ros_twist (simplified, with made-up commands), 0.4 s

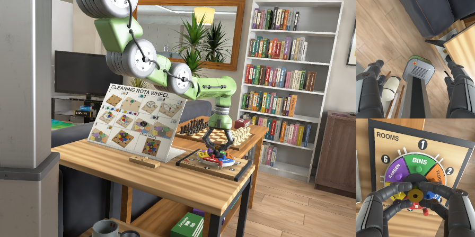R 461 -605 68, 0 0 -100, -34 -94 0, 12, tips 19 -13 131, 18 14 131, -18 13 131, -18 -13 131. L 409 221 191, 0 1 -100, 37 -93 0, 126, tips 18 74 147, 18 -74 147, -18 -74 147, -18 74 147. Base. Camera -670 -316 422, 97 -10 -20, -9 -99 9

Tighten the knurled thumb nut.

right_twist: {linear: {x: 0.000, y: 0.000, z: -0.001}, angular: {x: 0.00, y: 0.00, z: -0.13}}
right_gripper: {position: 0.002}
right_thumb: {thumb_x: 0.000, thumb_y: 0.003, thumb_z: -0.009}
right_index: {index_x: 0.000, index_y: -0.022, index_z: -0.013}
right_middle: {middle_x: 0.000, middle_y: -0.024, middle_z: -0.013}
right_ring: {ring_x: 0.000, ring_y: 0.022, ring_z: -0.013}
left_twist: {linear: {x: 0.000, y: 0.000, z: 0.000}, angular: {x: 0.00, y: 0.00, z: 0.00}}
left_gripper: {position: 0.126}
left_thumb: {thumb_x: 0.000, thumb_y: 0.000, thumb_z: 0.000}
left_index: {index_x: 0.000, index_y: 0.000, index_z: 0.000}
left_middle: {middle_x: 0.000, middle_y: 0.000, middle_z: 0.000}
left_ring: {ring_x: 0.000, ring_y: 0.000, ring_z: 0.000}
cmd_vel: {linear: {x: 0.000, y: 0.000}, angular: {z: 0.000}}
